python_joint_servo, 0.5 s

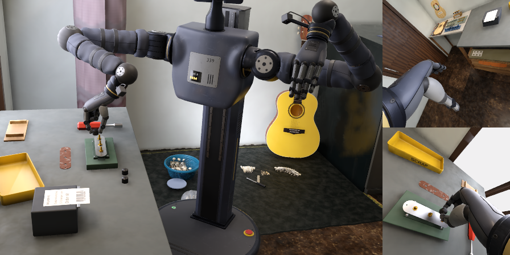R joints 99 47 -105 127 62 -105 133, 457 -234 86, 1 0 -100, 58 -82 0, 6, tips 15 32 124, 15 62 126, 7 45 62, -10 42 56, -22 42 51. L joints 18 92 30 117 97 -99 29, 374 411 346, 0 0 -100, -100 0 0, 96, tips 15 12 123, 21 -106 124, 4 -106 125, -13 -107 122, -28 -104 102. Torso joints 587. Camera 1607 669 740, -83 -39 -40, -45 89 6
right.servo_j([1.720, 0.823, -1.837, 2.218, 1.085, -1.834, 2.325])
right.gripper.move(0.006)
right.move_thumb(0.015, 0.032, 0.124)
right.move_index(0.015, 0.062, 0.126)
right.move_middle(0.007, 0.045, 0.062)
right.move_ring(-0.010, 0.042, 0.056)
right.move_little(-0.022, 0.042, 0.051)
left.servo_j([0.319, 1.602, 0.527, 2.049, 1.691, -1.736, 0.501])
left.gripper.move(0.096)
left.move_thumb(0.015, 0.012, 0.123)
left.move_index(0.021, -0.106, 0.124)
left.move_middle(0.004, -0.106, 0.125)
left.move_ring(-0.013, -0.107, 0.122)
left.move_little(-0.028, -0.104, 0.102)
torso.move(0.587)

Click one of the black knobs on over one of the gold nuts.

right.servo_j([1.716, 0.858, -1.859, 2.305, 1.083, -1.850, 2.378])
right.gripper.move(0.000)
right.move_thumb(0.016, 0.045, 0.120)
right.move_index(0.017, 0.048, 0.121)
right.move_ring(-0.011, 0.043, 0.056)
left.servo_j([0.319, 1.604, 0.527, 2.049, 1.692, -1.734, 0.501])
torso.move(0.586)
